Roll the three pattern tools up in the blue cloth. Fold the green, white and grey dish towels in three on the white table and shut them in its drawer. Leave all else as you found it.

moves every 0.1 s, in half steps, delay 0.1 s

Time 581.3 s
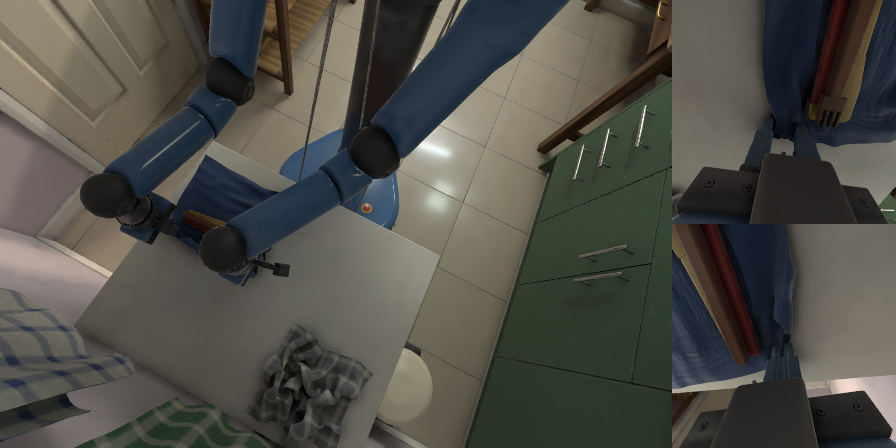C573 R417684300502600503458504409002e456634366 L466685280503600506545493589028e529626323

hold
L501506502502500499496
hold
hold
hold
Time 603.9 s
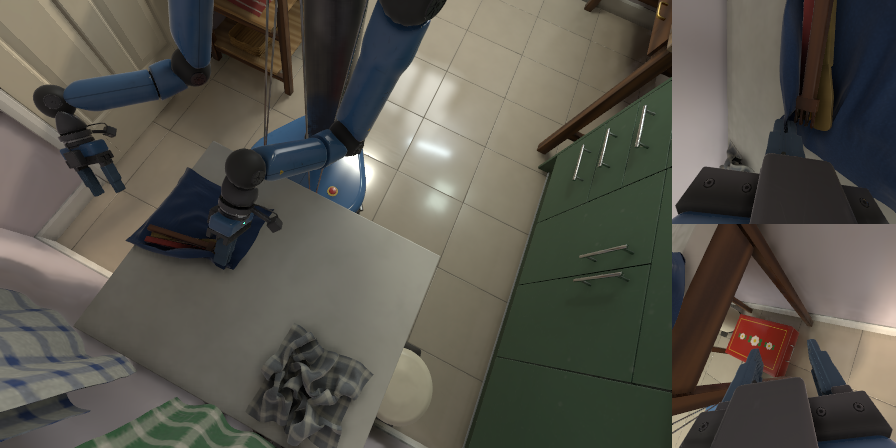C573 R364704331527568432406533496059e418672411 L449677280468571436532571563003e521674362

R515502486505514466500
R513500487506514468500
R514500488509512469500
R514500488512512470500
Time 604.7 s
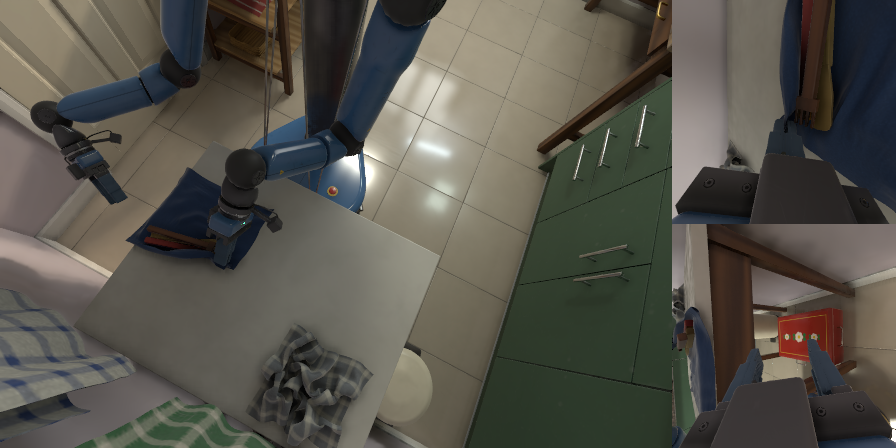C573 R370705325544560433433571520059e412670407 L449677280468571436532571563003e521674362

R513496489512512470500
R514496488511512468500
R514496488513510467500
R513494491513508471500
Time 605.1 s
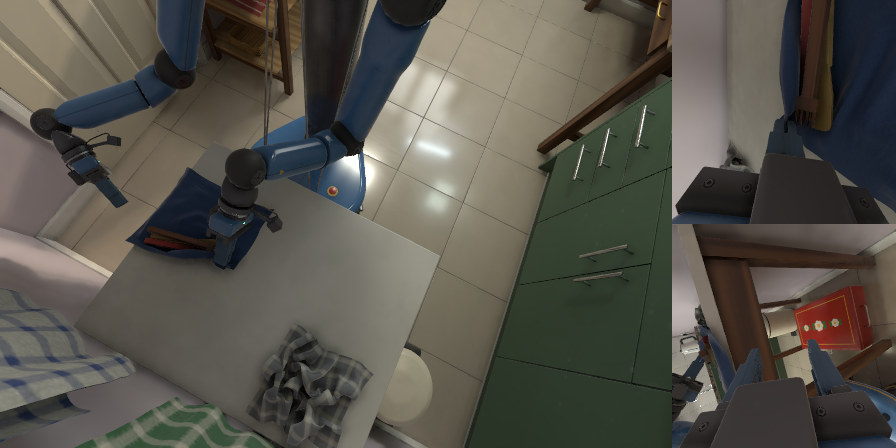C573 R373704322553553434458584534059e410668404 L449676280468571436532571563003e521674362

R509496496510506484500
hold
hold
hold
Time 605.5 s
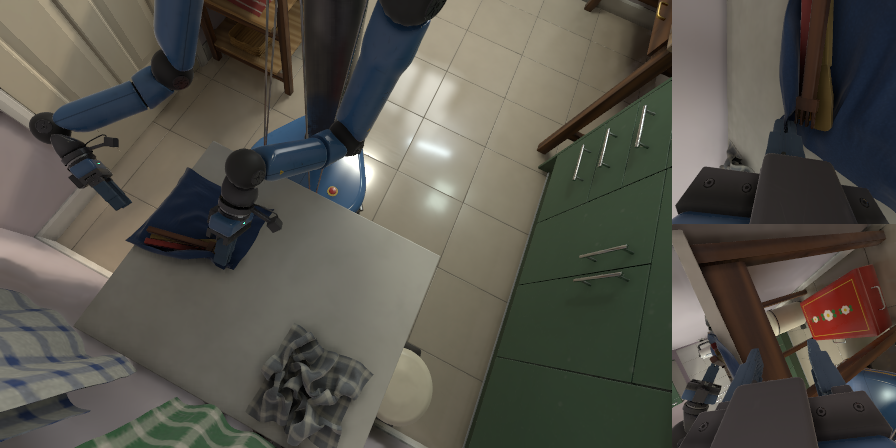C573 R375703321556551435468586540059e409668403 L449677280468571436532571563003e521674362

R504498496506504486500
R509494491513506473500
R511492490516508470500
R513494489516508470500
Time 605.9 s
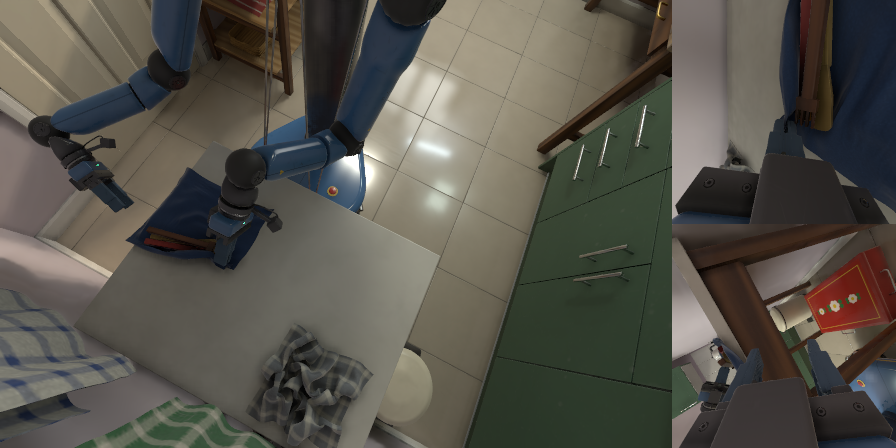C573 R376703320561548437481586546059e407667402 L449677280468571436532571563003e521674362

R513492491516508470500
R512490492518508469500
R512492492518508469500
R512490492516508470500
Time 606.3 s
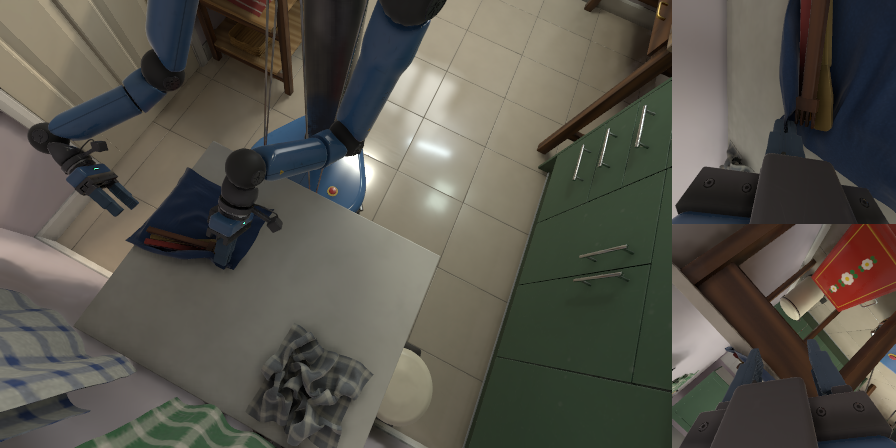C573 R379701318568541438505581558059e405665399 L449676280468571436532571563003e521674362

R512490492519506471500
R512490492521506471500
R513490494521504471500
R513488494520504472500
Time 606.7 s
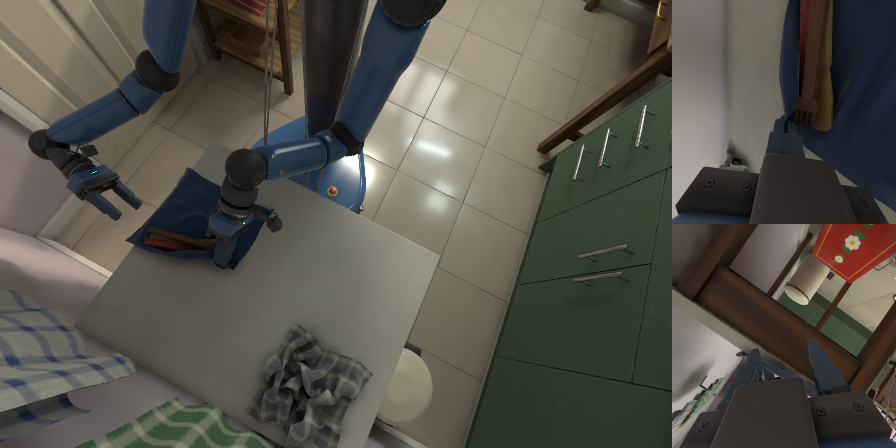C573 R382699316573534440525568569059e403663397 L449677280468571436532571563003e521674362

R510488493520504472500
R511488495521504471500
R510486493521504471500
R510488493521504471500
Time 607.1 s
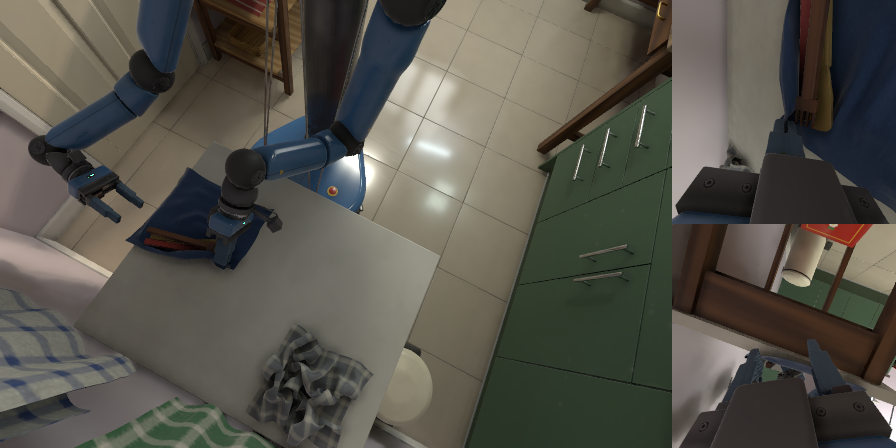C573 R384696315578526443540548578059e401661394 L449677280468571436532571563003e521674362

R510488493521504471500
R511486495521502471500
R509484496521500471500
R509486496522500473500
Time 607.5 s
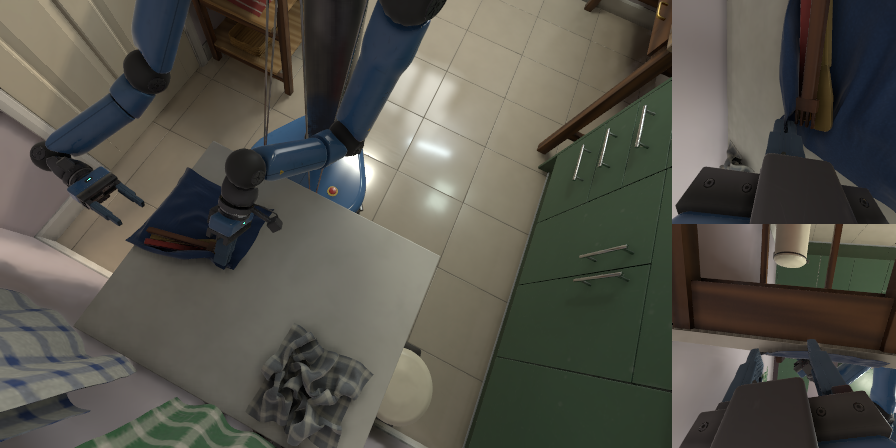C573 R386694313582518445550524583059e399659392 L449677280468571436532571563003e521674362

R508486494524500472500
R509486496524498472500
R509484496522498473500
R508484494523500475500
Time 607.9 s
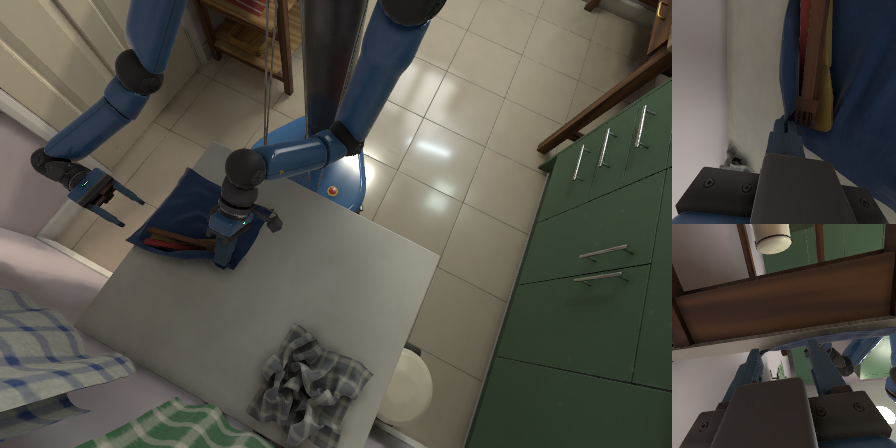C573 R388691312585510448552498585059e397656389 L449677280468571436532571563003e521674362

R508484494525500474500
R509484496522498473500
R505486497518498478500
R504492498513500485500
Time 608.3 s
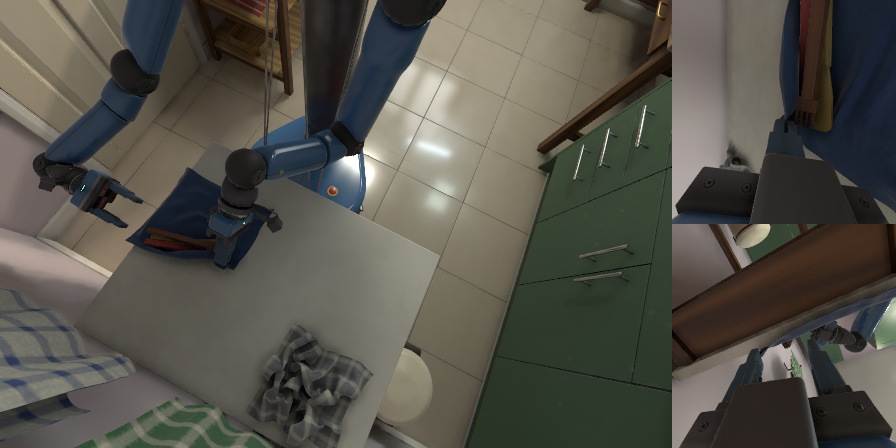C573 R390687311587502450548473583059e396654387 L449677280468571436532571563003e521674362

R504496498507500492500
R502498499
hold
hold
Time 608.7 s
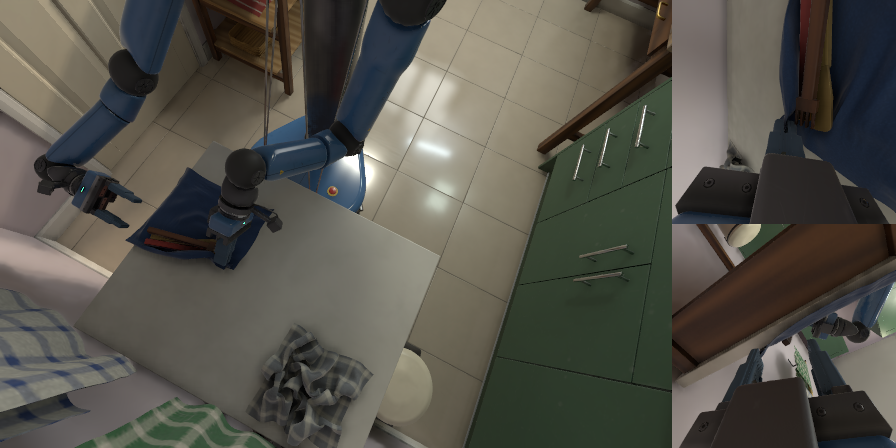C573 R390686310587499450547466582059e395653386 L449677280468571436532571563003e521674362

R504494496499498507500
R509488491497494513496 L502498499
R513482487496490518500
R516476483495486525494 L500496500
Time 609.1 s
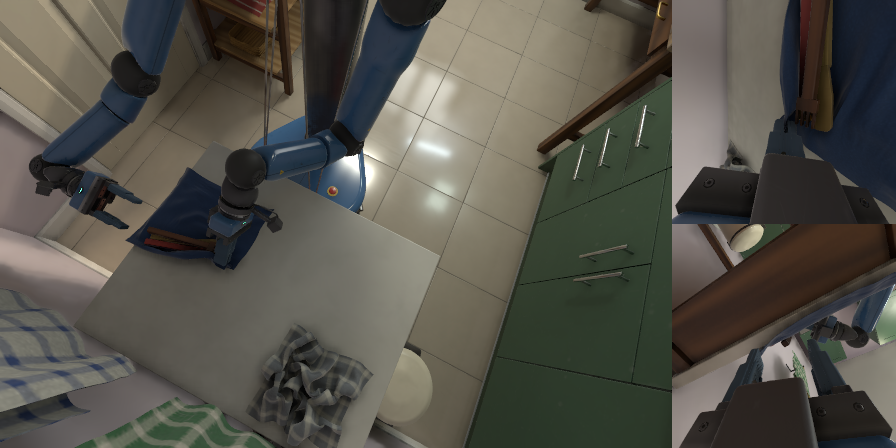C573 R391685309588504453546470584059e396654386 L449676280469571436532571563003e521674362

R518476482495486527500 L500496500
R517476480495486527497
R517476480493486526500 L502498499
R519476479493486526497 L501496497
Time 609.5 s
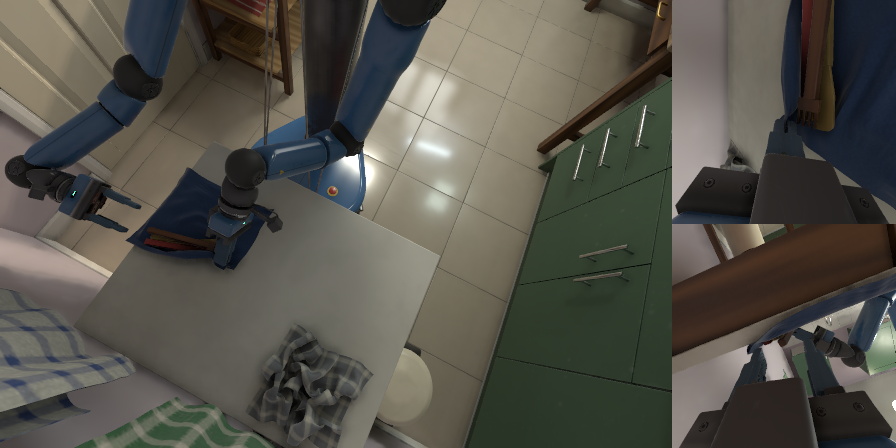C573 R395679305590521462541483589050e398654383 L449676280468571436532571563003e521674362

R525480479495484527500 L499496498500502500500
R530484476495484525500
R541490475494484523500 L501498497
R549494473496484522500
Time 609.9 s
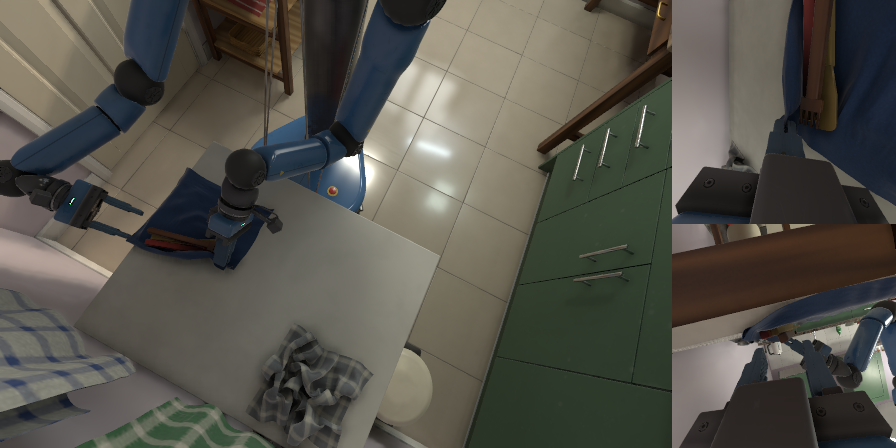C573 R401675300588537472533494594047e401652378 L449675280468571437532571563003e521674362

R544498476497486517500 L499498498
R531500482496490511500
R516500492498496505500
L500500500
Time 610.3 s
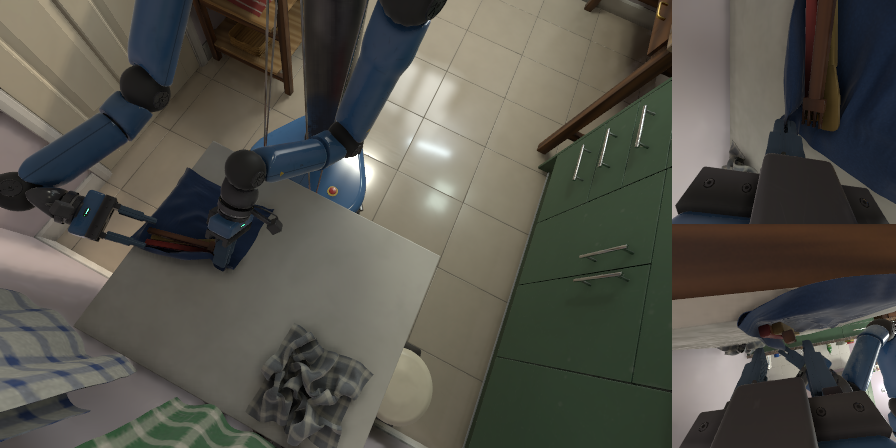C573 R410675295586547479524500597047e405651373 L449675279468571437532571563003e521674361

hold
hold
hold
R502502499
R504506500
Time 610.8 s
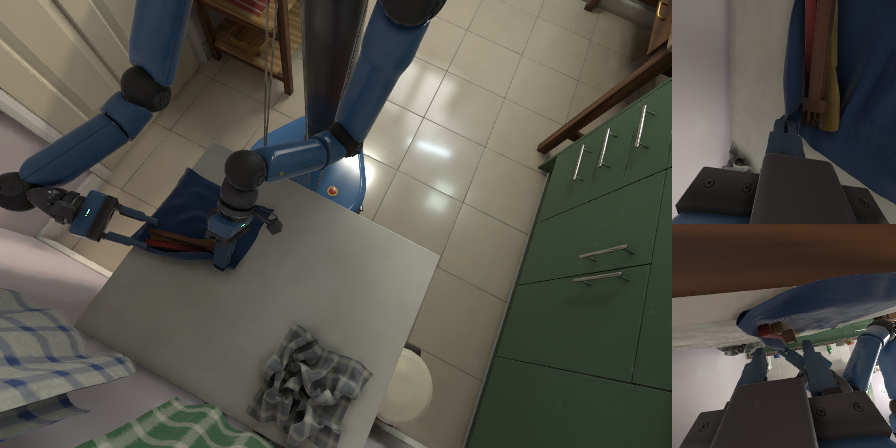C573 R410675295586547479524500597047e406651373 L449675279468571437532571563003e521674361

R506510499
R506510499
R506510499
R506508499
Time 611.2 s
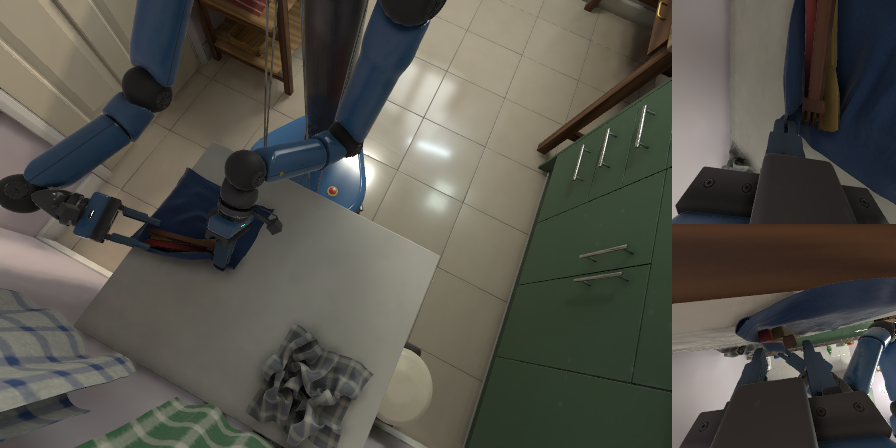C573 R411677295586547479524500597047e406651373 L449675279468571437532571563003e521674361

R504508500
R504510498
R505510497
R506508499
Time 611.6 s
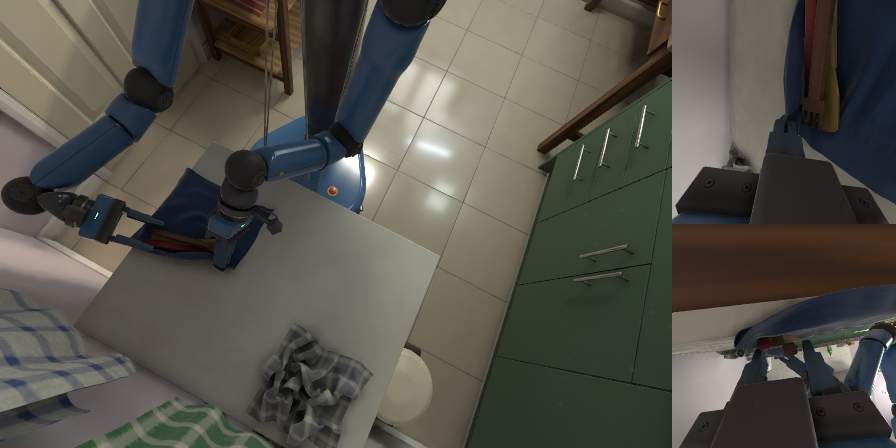C573 R412679295586547479524500597047e407652373 L449675279468571437532571563003e521674361

R506510499
R504506500
hold
hold
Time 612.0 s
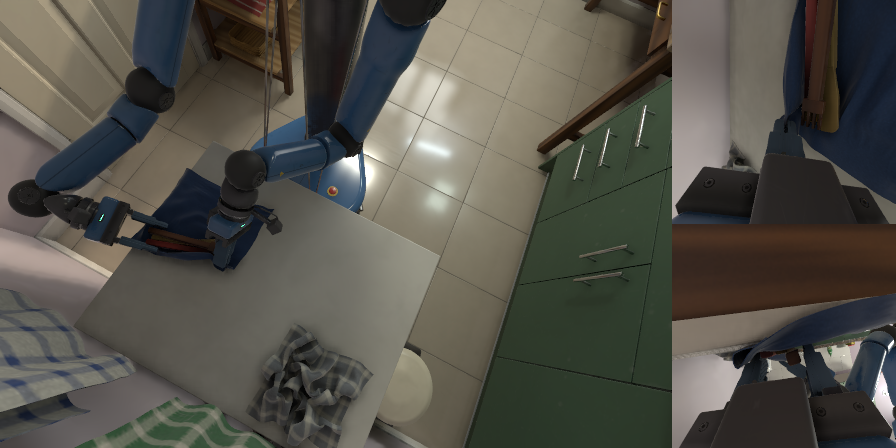C573 R413681294586547479524500597047e407652373 L449675279468571437532571563003e521674361

hold
R498500496500500500496
R497500495
R499498494
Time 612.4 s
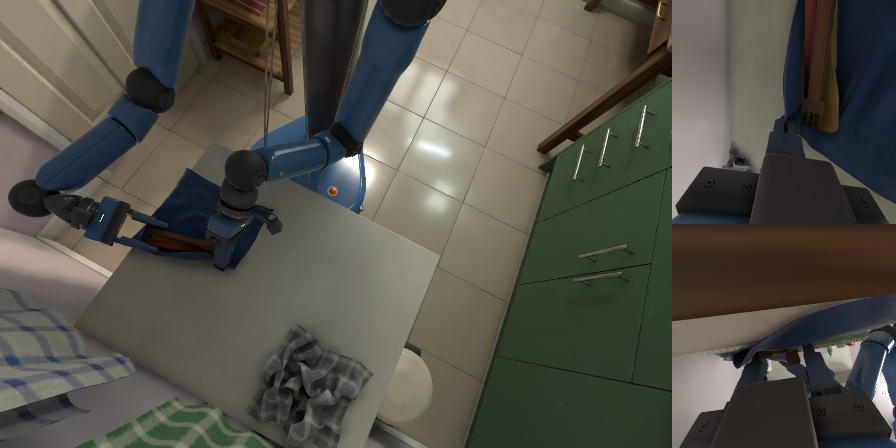C573 R413681294586547479524500597047e407652373 L449675279468571437532571563003e521674361

R499498494500498500496
R498498496500498500496
R499498498500500500496
R499500498500500500496
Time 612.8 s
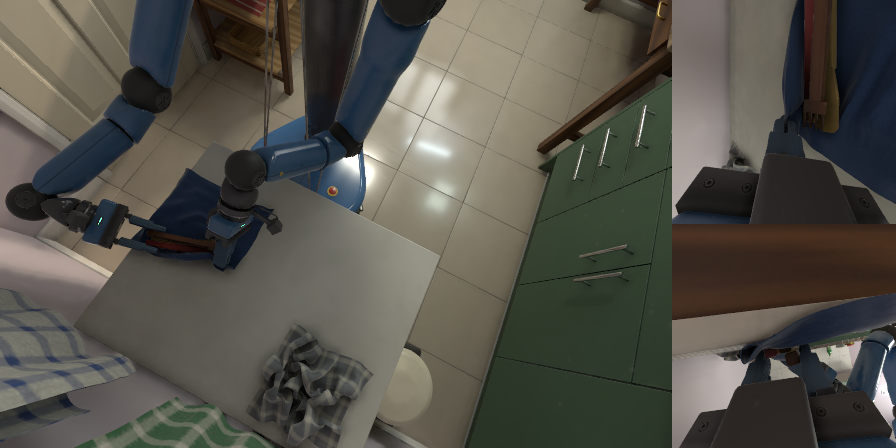C573 R413681293586547479523500597039e406650371 L449675279468571437532571563003e521674361

R500500500500500500496
R500500500500500500496
R500500500500500500496
R500498500500500500496
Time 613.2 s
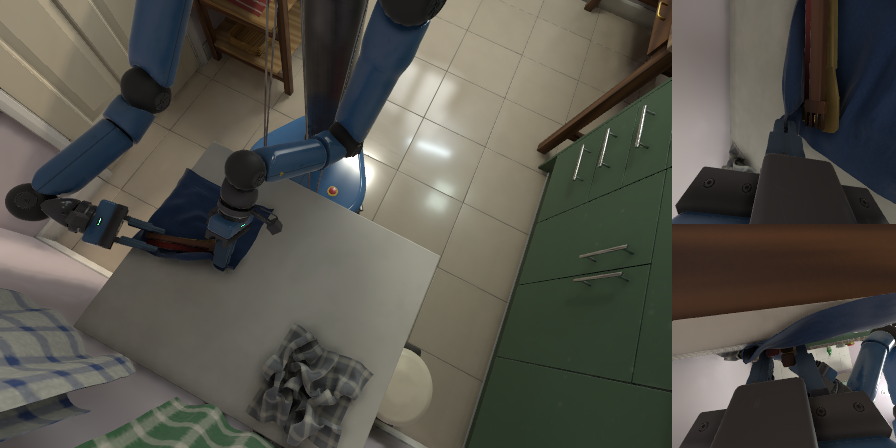C573 R413681293586547479523500597031e406650371 L449675279468571437532571563003e521674361

hold
hold
R501500502500500500496
hold
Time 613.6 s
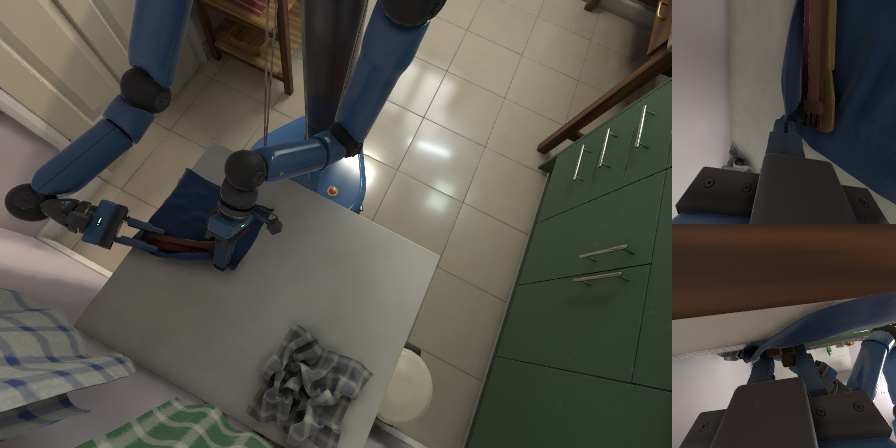C573 R413681292586547479523500597029e406650371 L449675279468571437532571563003e521674361

hold
hold
hold
hold
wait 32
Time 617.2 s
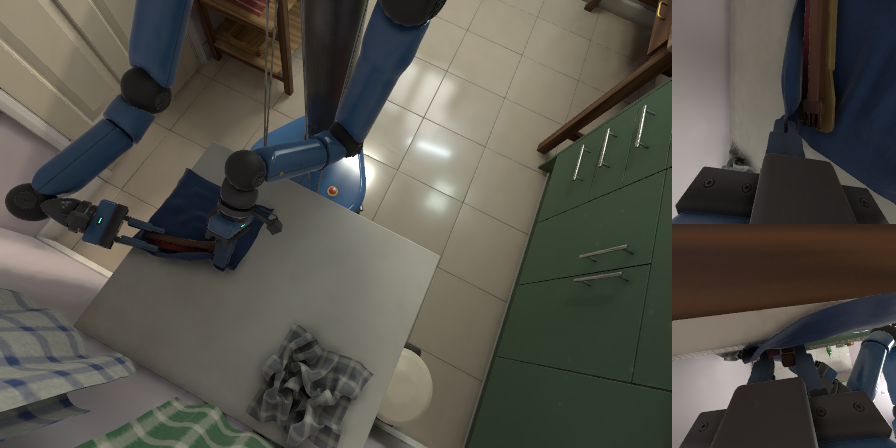C573 R413681293586547480523500597029e406650371 L449675279468571437532571563003e521674361

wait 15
R500494500
R501488502497502499500 L501498502501500502500
R502488508497506499500 L499498503
R501492515500510500500
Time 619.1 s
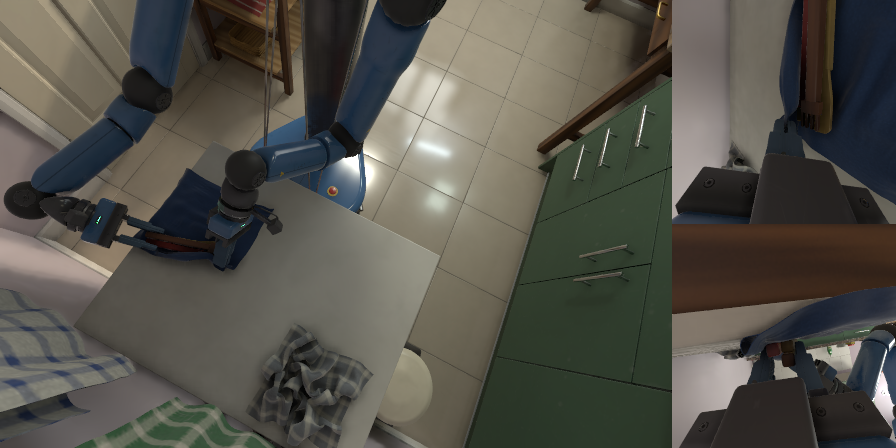C573 R413680293586547478525501597029e407651372 L449675279467571437532571563003e521674361

R501494520500512500500 L497500504
R500496522499514498500 L496500504
R500500522499514498500
R502500521499514498500 L497498504
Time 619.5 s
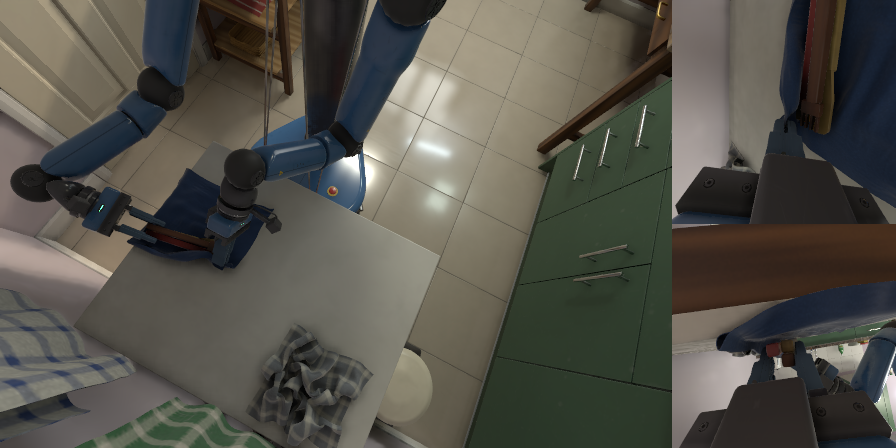C573 R413679297583547469534501594029e410657379 L449675280467571437532571563003e521674362

R502500521500512500500 L496498504
R502500521500512500500 L496498504
R501502520501512497500 L496500504
R503504519501510497500 L497500504
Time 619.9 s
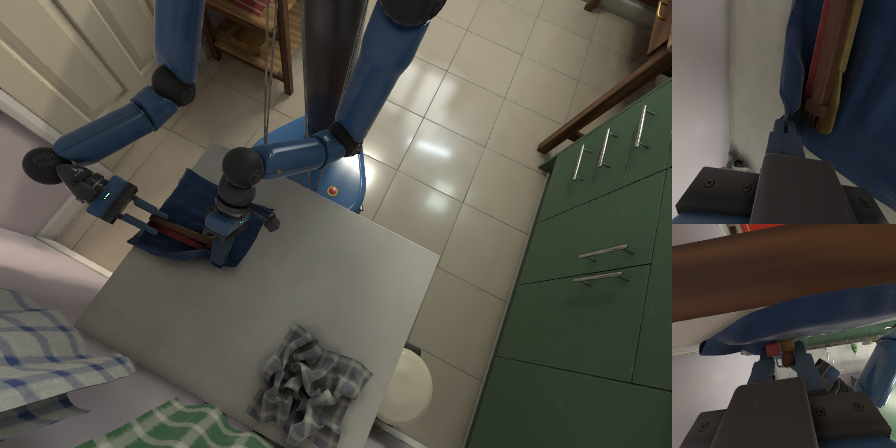C573 R413679302579547461544501590029e414663387 L448675281467571437532571563003e520674362

R502506513500506500500
R502510504
hold
R500502500
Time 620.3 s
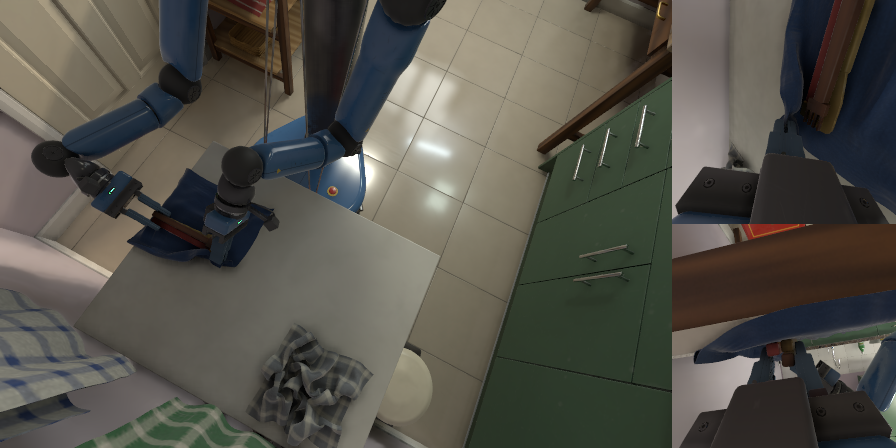C573 R413681304578547458547500588029e416666391 L447675281467571437532571563003e520674362

hold
hold
hold
hold
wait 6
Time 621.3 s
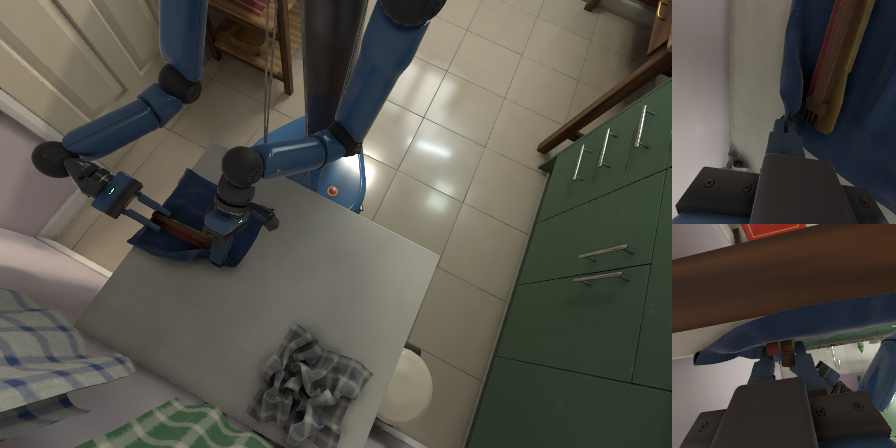C573 R413681304578547458547500588029e416666391 L447675281467571437532571563003e520674362

hold
hold
hold
R500500500500500500511
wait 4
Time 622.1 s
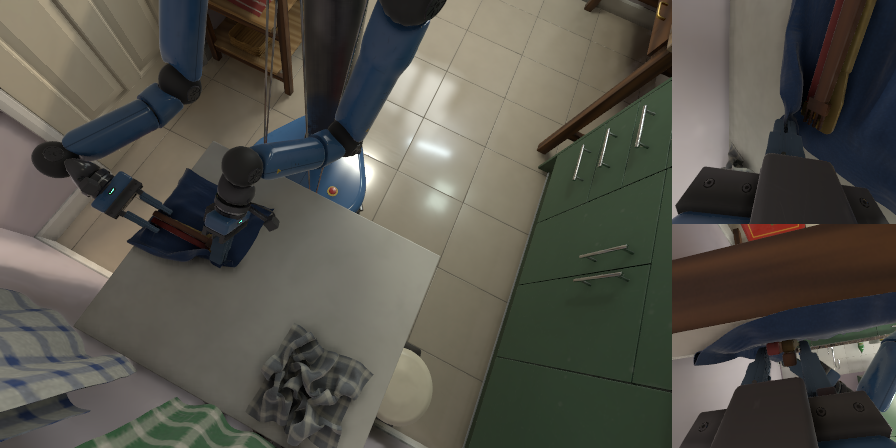C573 R413681304578547459547500588040e416666391 L447675281467571437532571563003e520674362

hold
R492492506
R483484511
R470478515500500500503
R462476517
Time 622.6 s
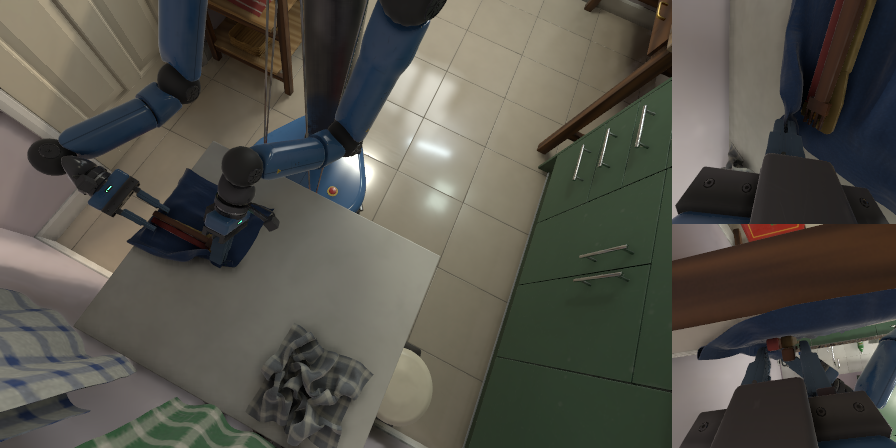C573 R411679305578547458547500588040e415666391 L447675281467571437532571563003e520674362

R464482513507504492500
R470492508514508484500
R477498503516512479500
R479502499520514477500
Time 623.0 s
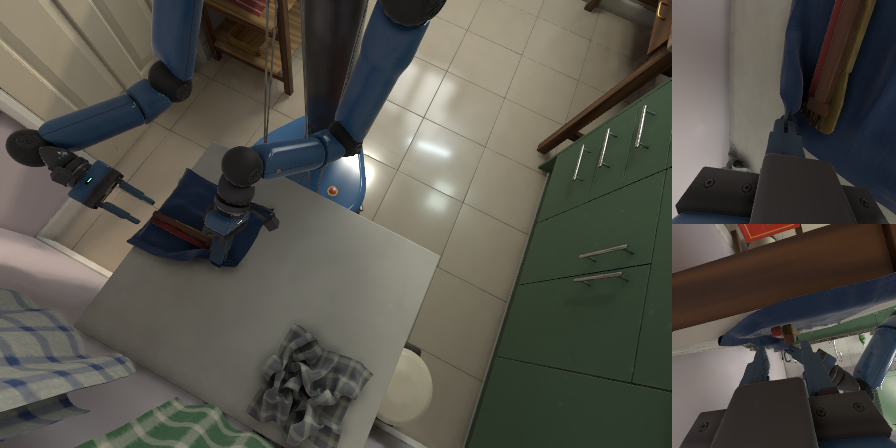C573 R404676308579545458549495587043e410664390 L447675281467571437532571563003e520674362

R481504498521512476500
R481506498521512476500
R481506498521514474500
R480506496521514474500
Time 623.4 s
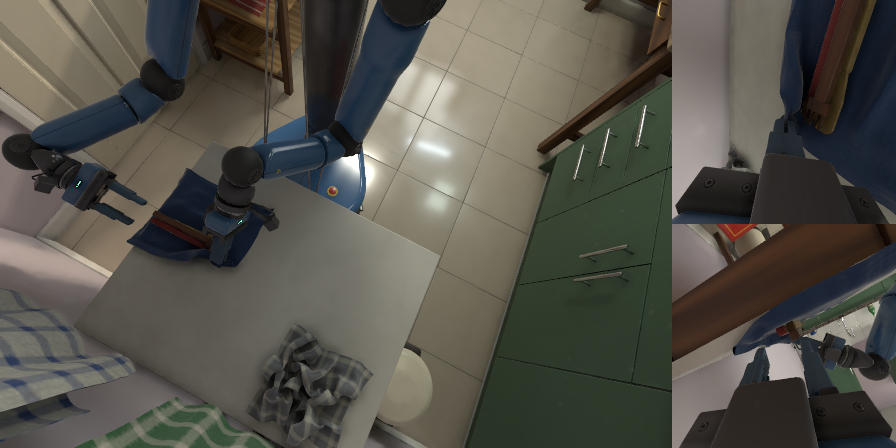C573 R399677308583536457554470579043e407662390 L447675281467571437532571563003e520674362

R480506496521514476500
R480506496521514476500
R480506496520514477500
R482506496520514477503
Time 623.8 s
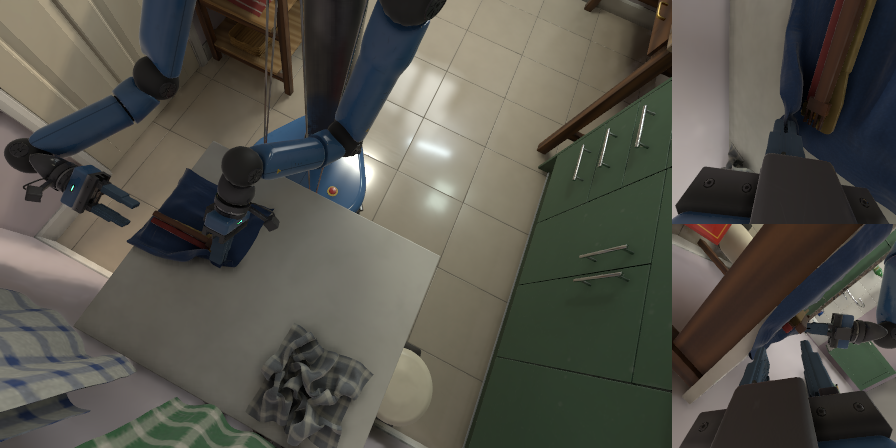C573 R395678307584527453554447566043e404660389 L447675281467571437532571563003e520674362

R482506496521514476500
R484506495521512476500
R489508492521510476500
R494510492523508475500
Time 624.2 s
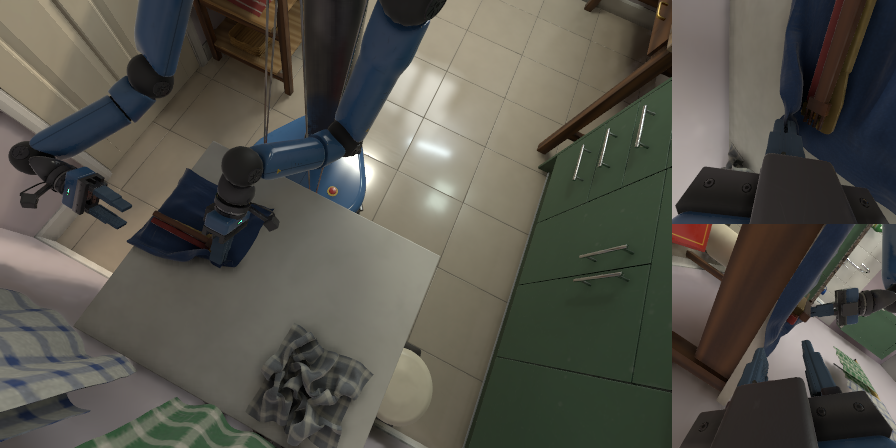C573 R391679306583520448549430552046e401659389 L447675281467571437532571563003e520674362

R496508491523506475500
R497508490523506475500
R500508491523506475500
R500508491523504475500
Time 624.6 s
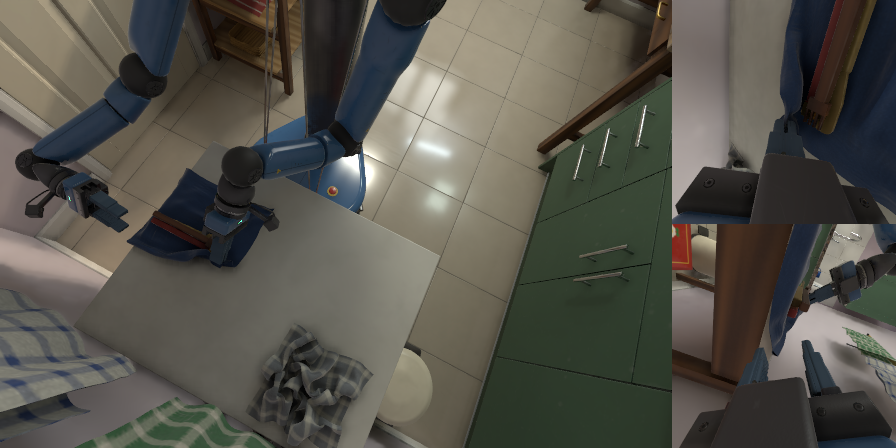C573 R389682304584512446534412533046e399656387 L447675281467571437532571563003e520674362

R501510488523504475500
R501510488523504475500
R501510488523504475500
R501508488523506475500
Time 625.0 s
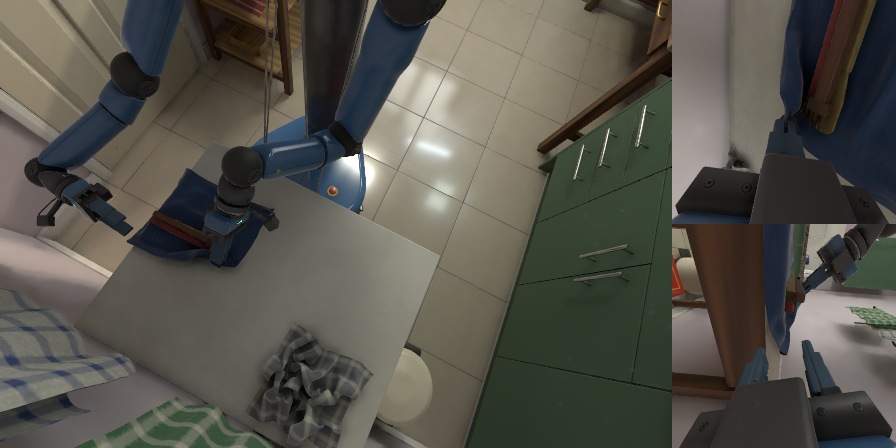C573 R390684301583505445516403516046e396653384 L447675281467571437532571563003e520674362

R500506491519504479500
R500506496513502487500
hold
R500502500502502499500
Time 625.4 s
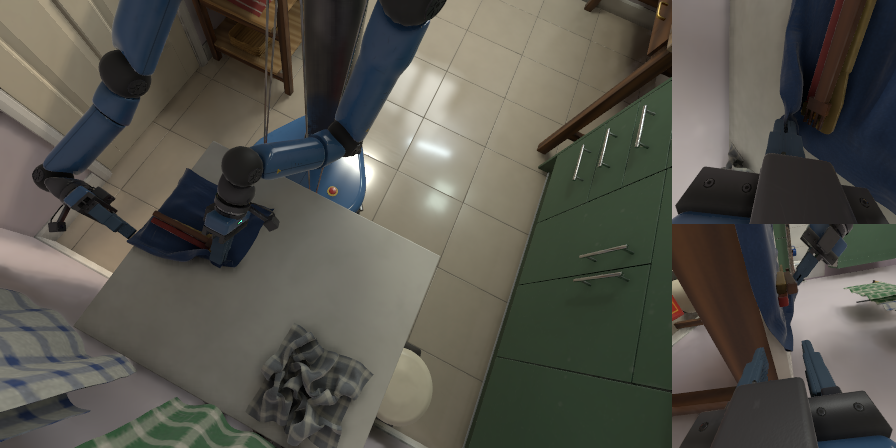C573 R390686299582500443501400501046e394649381 L447675281467571437532571563003e520674362

hold
R500498500500500500500
R500498500
R502500499500500500497
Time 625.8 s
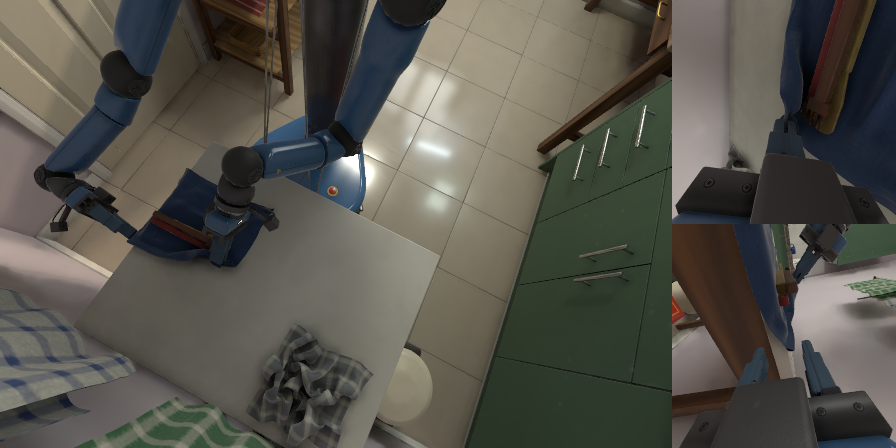C573 R390686299582500442500400500046e394650381 L447675281467571437532571563003e520674362

R507500496500498500500
R513498491
R521498485500496500500
R528498479500496500500
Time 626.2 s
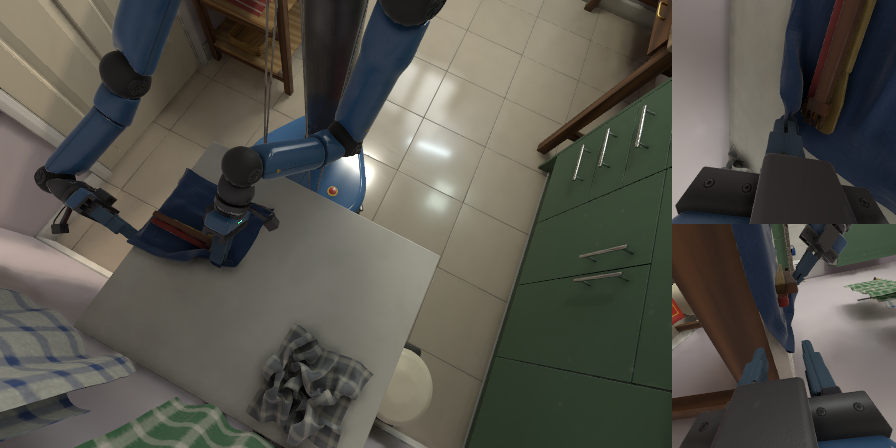C573 R391686298582500443500400500046e395649380 L447675281467571437532571563003e520674362

R524496481500496500493
R518498487
R508498494500498500500
hold
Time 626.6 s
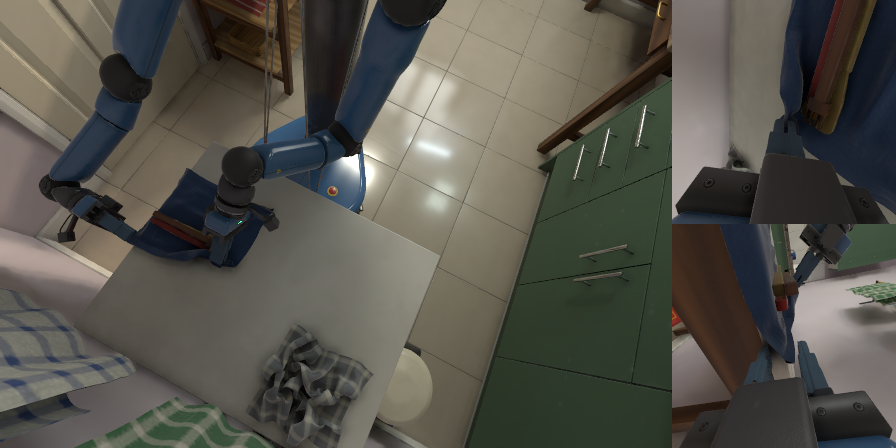C573 R396685294584500446500400500036e396648377 L447675281467571437532571563003e520674362

hold
hold
R500500500500500500464
hold
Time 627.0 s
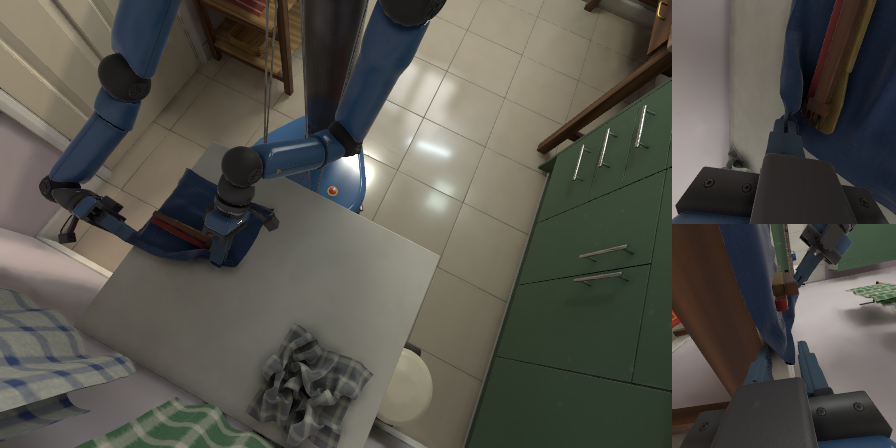C573 R396685294584500446500400500036e396647377 L447675281467571437532571563003e520674362

hold
hold
R501498502
hold
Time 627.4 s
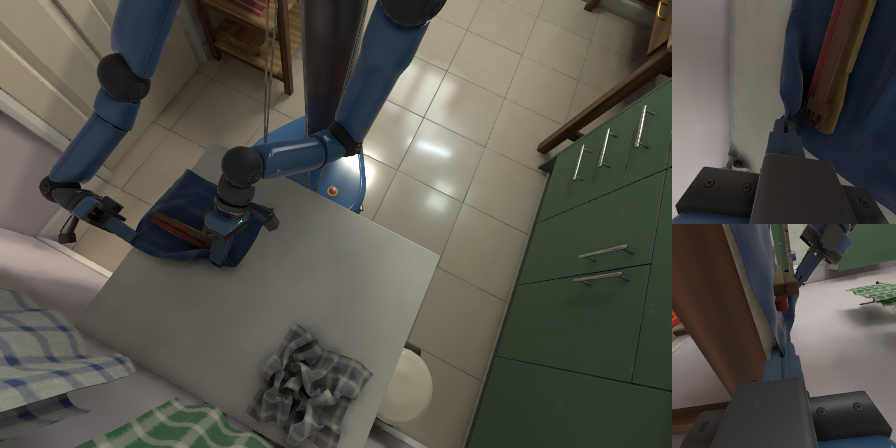C573 R396685294584500446500400500002e395647376 L447675281467571437532571563003e520674362

hold
hold
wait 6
R500498500494500505500
R501492502487500509500
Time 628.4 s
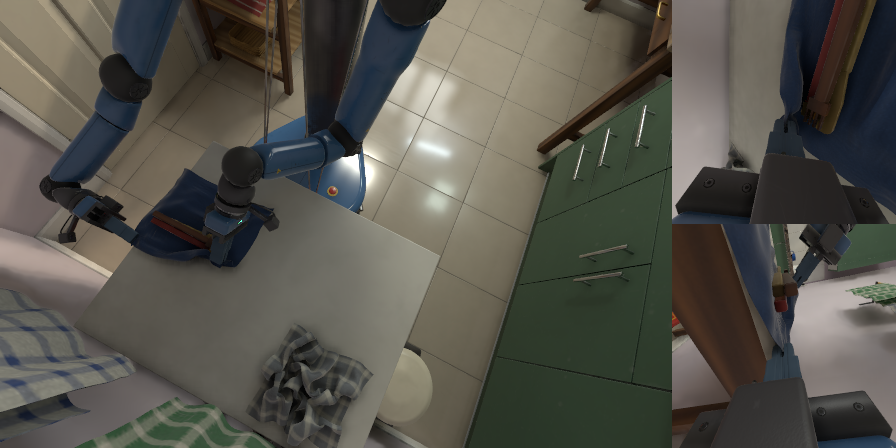C573 R396685294584500446500400500002e396648377 L447675281467571437532571563003e520674362

R502486504478500513500
R502482504471502519500
R502482504468502521500 L500498500499498498500
R503484505468500521500
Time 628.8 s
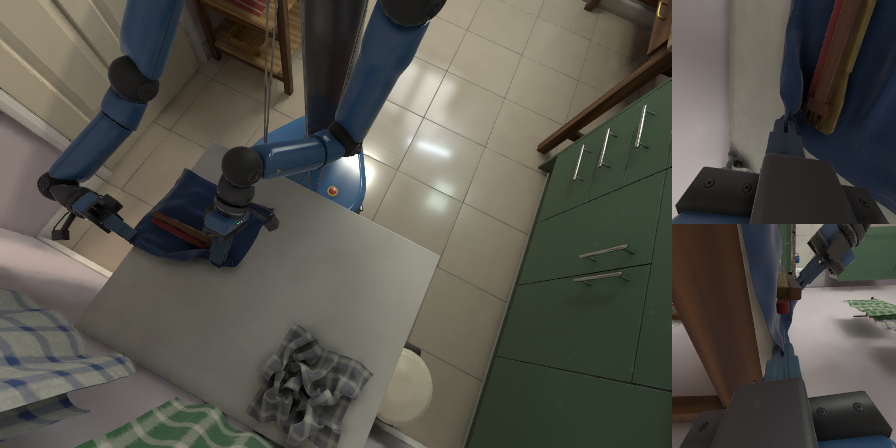C573 R397683295584500446510402516002e399652380 L447675281467571437532571563003e520674362

R504484507470498520500
R504486509470498520500
R504486509467498519500
R504486509467498519500 L503498501
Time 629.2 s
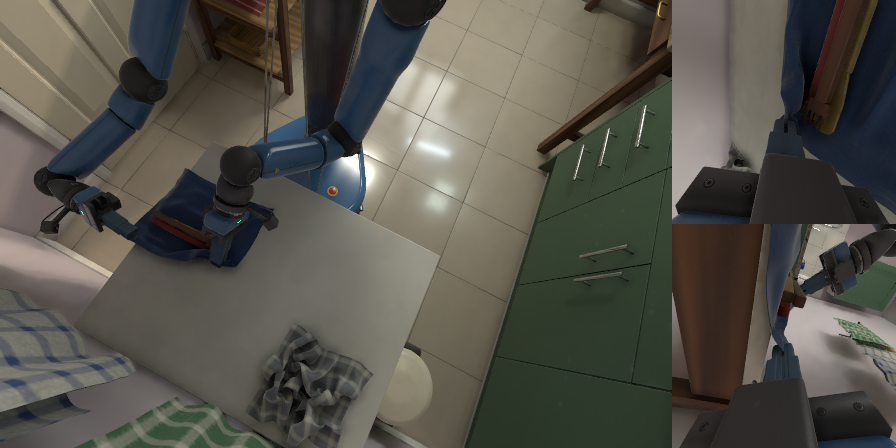C573 R397680296584500446524410536002e401655383 L447675281469571437532571563003e520674362

R504488509470498520500
R504488509470498520500
R505490511469498518500
R506492513469500518500 L503498501
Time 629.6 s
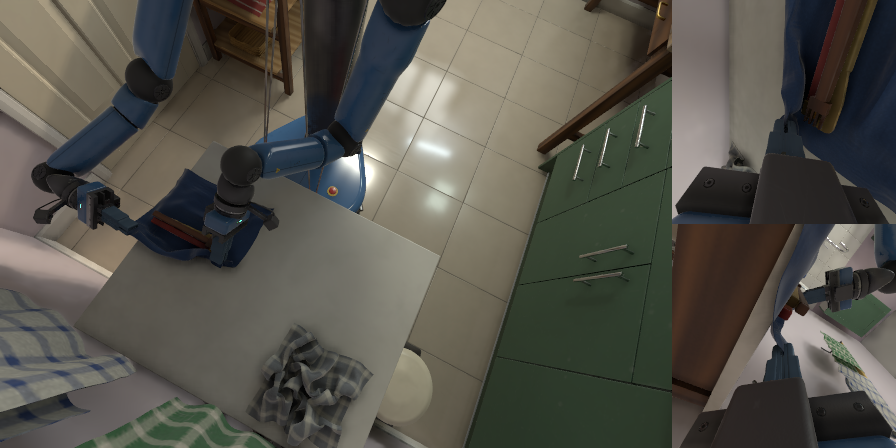C573 R398677298585500447536426557002e403657385 L448675281469571437532571563003e520674362

R506492513467500519500 L504498503
R506492513467498519500 L503498505
R506494513469498518500
R505494511470498520500 L504500503
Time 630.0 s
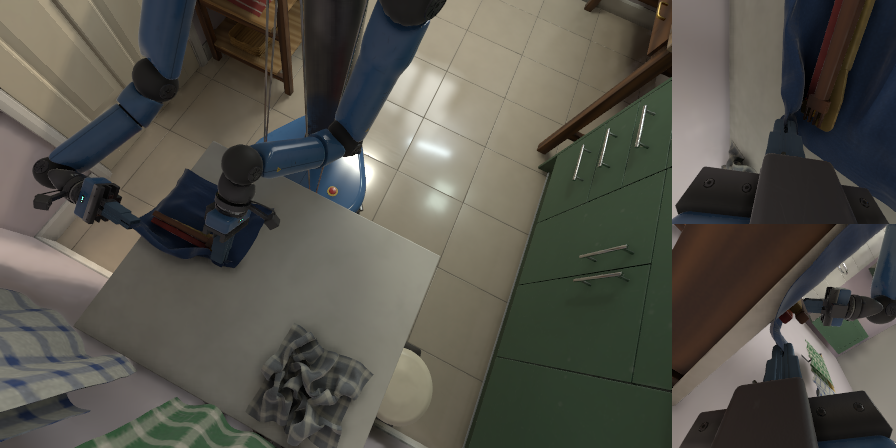C573 R400675301585499448545451575002e405660387 L448675281469571437532571563003e520674362

R508494512470498520500 L504500503498500501500
R509494513469498518500 L502498504
R506494513467498519500 L502498504
R505494511467498519500 L502498504
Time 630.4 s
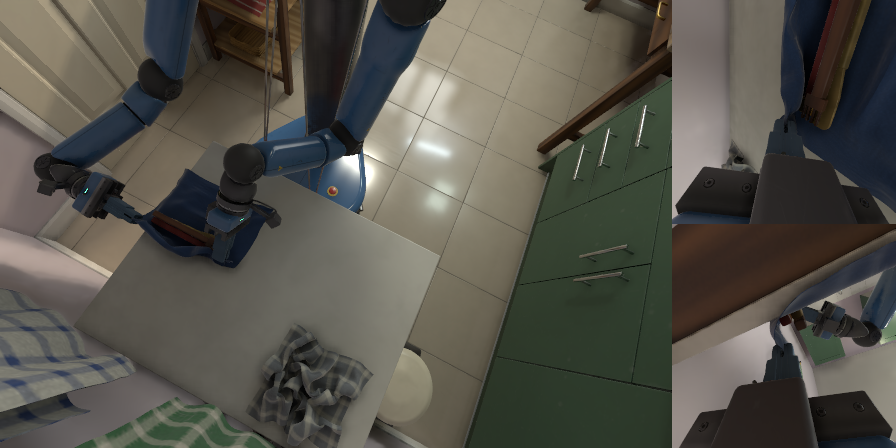C573 R401674304586500449550477584002e407662389 L449675282468570436532571563003e521674363

R505496511469498518500 L502498504
R505498511469498518500 L502500504498500501500
R505500511469498518500 L504500504
R504500509467500519500 L504500504498500501500
